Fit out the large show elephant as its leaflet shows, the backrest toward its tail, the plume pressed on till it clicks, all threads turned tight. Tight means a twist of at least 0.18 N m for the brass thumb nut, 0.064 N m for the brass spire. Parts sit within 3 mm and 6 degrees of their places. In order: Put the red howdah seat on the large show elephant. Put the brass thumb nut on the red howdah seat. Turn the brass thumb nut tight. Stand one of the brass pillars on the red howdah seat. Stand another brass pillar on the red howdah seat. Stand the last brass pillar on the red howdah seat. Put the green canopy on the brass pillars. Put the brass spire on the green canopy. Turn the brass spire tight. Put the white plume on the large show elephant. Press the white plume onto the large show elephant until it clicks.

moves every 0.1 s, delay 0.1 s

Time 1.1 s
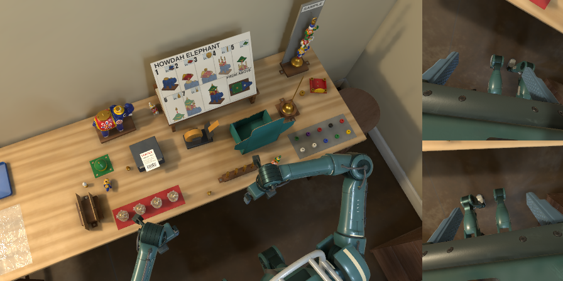C568 R551828329500600501583500555110e624785341 L464828282500600499584501555110e451784210

hold
R500498500 L500498500
R500494500e500494500 L500494500e500494500
R500487500e500487500 L500487500e500487500
R500481500e500481500 L500481500e500481500
R500477500e500478500 L500477500e500478500
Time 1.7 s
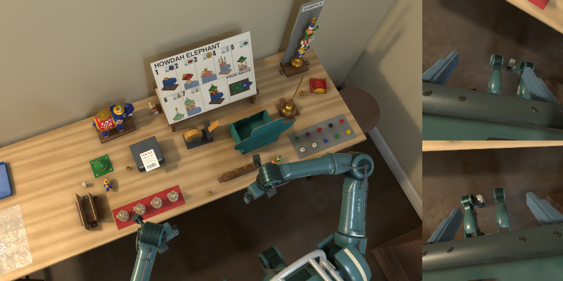C568 R551825329500600501583500555110e624782341 L464825282500600499584501555110e451782210

R500472500e499475499 L500472500e501476501
R500474500e500477499 L500474500e501477500
R500479500e500480500 L500479500e500480500
R500481500e500480501 L500481500e500480500
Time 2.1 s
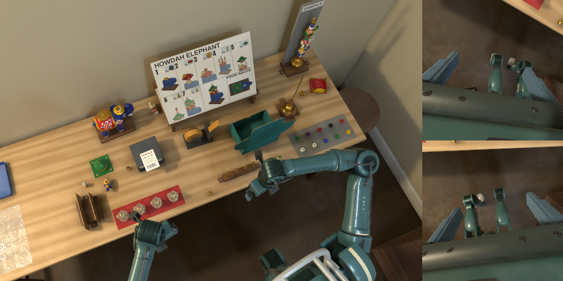C568 R551814329499600501583500555110e624772340 L464814282500600499584501555110e452772210

R500480500e500479500 L500479500e500479500
R500480500e500479500 L500480500e500479500
R500480500e500479500 L500480500e500479500
R500479500e500479500 L500479500e500479500
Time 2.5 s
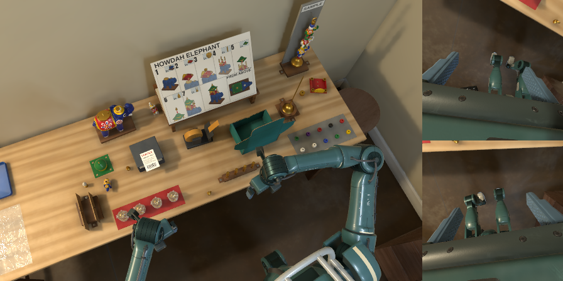C568 R551806328499600501583500555110e624764341 L464806282500600500584501555110e452764210

R500479500e500479500 L500478500e500479500
R500479500e500479500 L500479500e500479500
R500479500e500479500 L500480500e500479500
R500480500e500480500 L500480500e500479500
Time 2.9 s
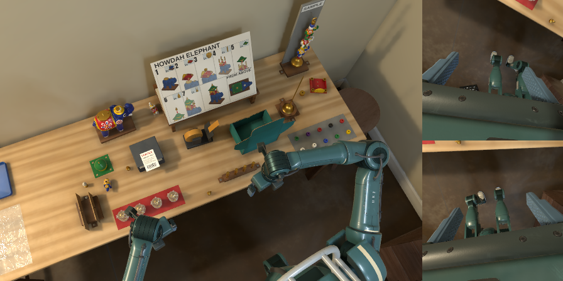C568 R551797329499600501583500555110e624755341 L464797282500600499584501555110e452755210

R500480500e500480500 L500480500e500480500
R500480500e500480500 L500480500e500480500
R500483500e500481501 L500483500e499481500
R500488500e501484501 L500488500e499483500
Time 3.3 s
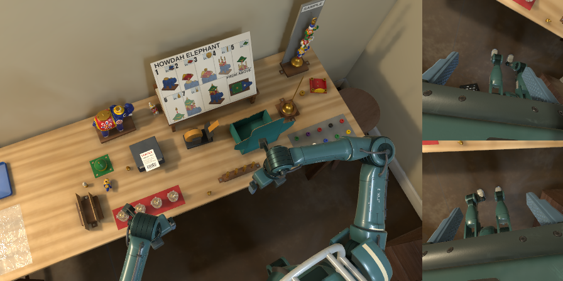C568 R551789329499600501583500555110e624746341 L464788282500600499584501555110e452746210

hold
L500499500
hold
hold
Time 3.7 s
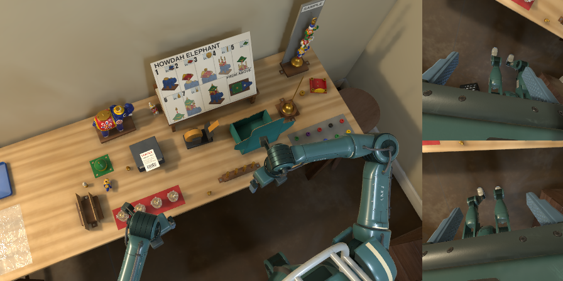C568 R551786328500600501583500555110e624743341 L464785282499600499584501555110e451742210

hold
hold
B502496503
B507488509
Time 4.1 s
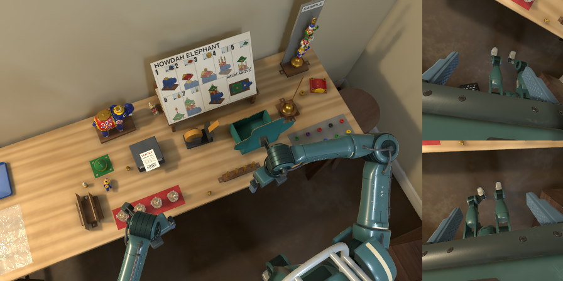C568 R551786329500600501583500555110e624742341 L464785282500600500584501555110e452742210

B512479516
B516473520
B517471521
B515474519
